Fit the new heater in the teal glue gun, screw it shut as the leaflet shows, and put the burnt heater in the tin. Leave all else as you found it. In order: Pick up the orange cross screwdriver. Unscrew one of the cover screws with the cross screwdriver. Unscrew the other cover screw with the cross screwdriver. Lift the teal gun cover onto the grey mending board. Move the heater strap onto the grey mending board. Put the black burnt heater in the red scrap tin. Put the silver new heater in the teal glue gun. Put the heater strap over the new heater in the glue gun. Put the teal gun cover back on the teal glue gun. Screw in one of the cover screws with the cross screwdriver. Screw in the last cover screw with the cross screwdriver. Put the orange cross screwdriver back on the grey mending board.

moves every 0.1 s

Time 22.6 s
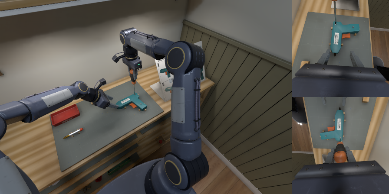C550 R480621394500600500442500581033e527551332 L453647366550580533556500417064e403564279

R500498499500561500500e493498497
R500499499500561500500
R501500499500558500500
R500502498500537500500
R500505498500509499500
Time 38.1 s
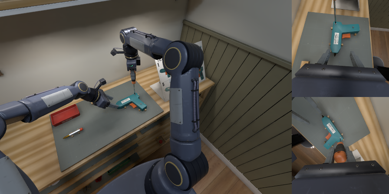C550 R480620394500600500505500600033e525550330 L453646366550580533556500417064e403564279

R500501499500536500500
R500504499500509500500
R500503498500477500500
R500502498500453500500
R500502499500440500500
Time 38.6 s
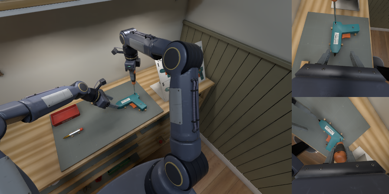C550 R480621394500600500503500600033e526550331 L453647366550580533556500417064e403564279

R501502499500438500500
R501502499500438500500
R501502499500437500500e510508509
R500502499500438500500
R501502499499437500500
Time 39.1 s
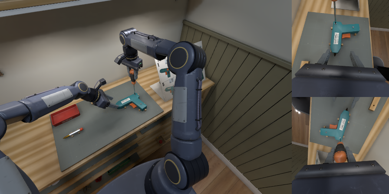C550 R480621394500600500411500546033e530553334 L453646366550580533556500417064e403564279

R501502499500438500500
R501502498500437500500
R500502498500436500500
R500502499500437499500e507510509
R501502499500438500500
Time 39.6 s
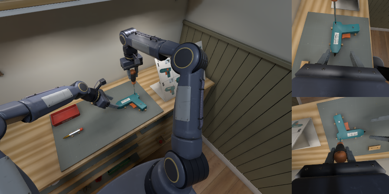C550 R480621394500600500419500441033e534556337 L453646366550580533556500417064e403564279

R501502499500437500500
R501502499500438500500
R500502499500436500500
R501502499500437500500e506511509
R501502499500437500500
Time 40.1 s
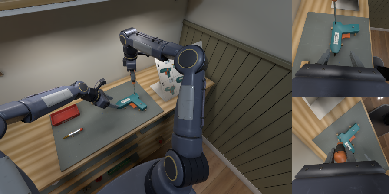C550 R480621394500600500518500402033e537560340 L453646366550580533556500417064e403564279

R501502499500438500500
R501502499500436500500
R501502499500436500500
R501502499500440500500e505512508
R501502499500462500500
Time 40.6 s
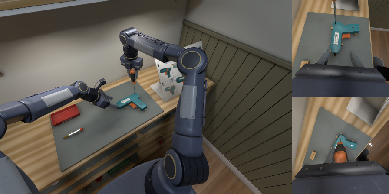C550 R480621394500600500596500471033e540563343 L453646366550580533556500417064e403564279

R501502499500484500500
hold
hold
R500499499500503500500
R500497499500509500500
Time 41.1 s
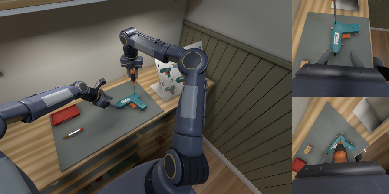C550 R480621394500600500598500482033e540564343 L453646366550580533556500417064e403564279

R500496499500527500500
R500496498500545500500
R501498498500554500500
R501499499500556500500e495494497
R500499499500557499500
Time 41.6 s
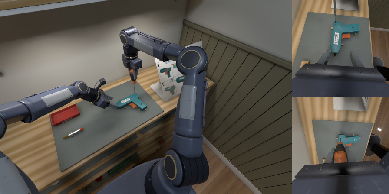C550 R480620394499600500559500419033e538561341 L453646366550580533556500417064e403564279

R500499499500557499500
R499498499500557500500
R500498498500556500500e495496497
R500499498500557500500
R500500499500557500500
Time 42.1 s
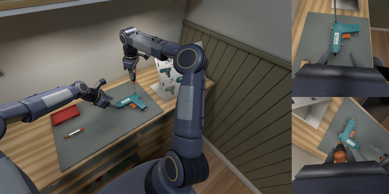C550 R480620394500600500461500408033e536558338 L453646366550580533556500417064e403564279

R500499499500556500500
R500498499500556500500
R500498498500556500500e494497497
R500499499500557500500
R500499499500558500500
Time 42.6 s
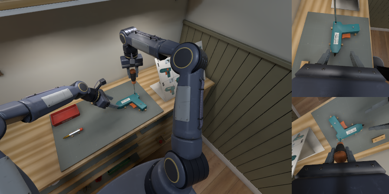C550 R480620394500600500401500486033e532555335 L453646366550580533556500417064e403564279

R500499499500553500500
R500501498500534500500
R500504498500509500500
R500503499500478500500
R500502499500454500500
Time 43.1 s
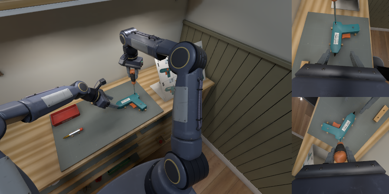C550 R480621394500600500403500523033e531553334 L453646366550580533556500417064e403564279

R500502499500443500500e507509509
R500502499500441500500
R501502499500439500500
R501502499500439500500
R501502498500440500500
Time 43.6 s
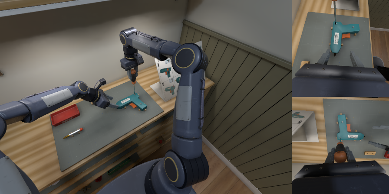C550 R480621394500600500432500427033e534556337 L453646366550580533556500417064e403564279

R500502499500440500500e506510508
R500502499500440500500
R501502499500440500500
R501502499500440500500
R501502499500440500500e506510508
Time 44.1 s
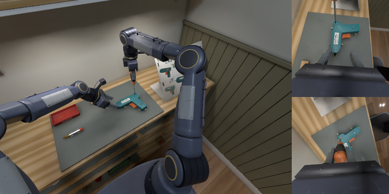C550 R480621394500600500532500405033e537560340 L453646366550580533556500417064e403564279

R501502499500441500500
R500502499500439500500
R500502499500438500500
R500502499500439500500e505512508
R501502499500441500500
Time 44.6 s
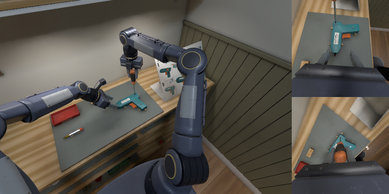C550 R480621394500600500599500483033e540564343 L453647366550580533556500417064e403564279

R501502499500444500500
R501502499500463500500
R501502499500485500500
hold
hold
